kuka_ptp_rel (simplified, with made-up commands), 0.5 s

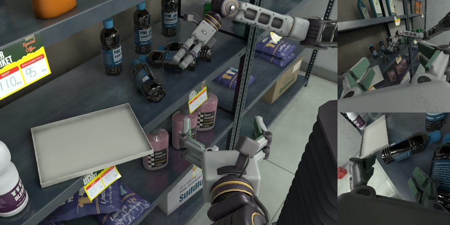R joints 10 59 2 114 -98 64 29, 600 -334 97, 59 51 -63, 8 -81 -58, 92. L joints 26 40 -1 114 -58 75 -41, 501 164 276, 5 -100 -7, -100 -6 6, 112. Torso joints 324. Camera 563 618 698, 6 -76 -65, -100 -8 0

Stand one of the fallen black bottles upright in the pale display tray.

R: PTP_REL {A1 8.34, A2 -2.54, A3 -7.27, A4 -3.73, A5 -4.39, A6 4.94, A7 7.50}
L: PTP_REL {A1 -0.07, A2 0.05, A3 0.10, A4 0.14, A5 0.03, A6 -0.03, A7 0.06}
